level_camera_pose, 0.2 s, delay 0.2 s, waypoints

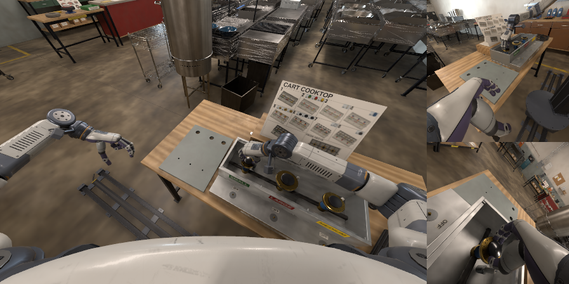R 171 602 359, 9 99 10, -87 2 50, 34, tips 16 20 124, 24 70 125, 7 70 125, -10 43 56, -22 42 51. L -391 511 315, 23 87 -44, -88 0 -47, 72, tips 15 -3 124, 24 -90 125, 7 -90 125, -10 -40 66, -21 -39 59. Base. Head 0 52. Camera 1523, 0 79 62, 100 0 0
R543651340509599510413502550034t500500500i500500500m500500500r500500500l500500500 L402628329523587456412500453072t500500500i500500500m500500500r500500500l500500500 B500500500 E500500

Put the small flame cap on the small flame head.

R543650339509599509413503550048t500492500i500510500m500510500r500500501l500500502 L402628329523587456412500453073t500501500m500499500l500500499 B500499500
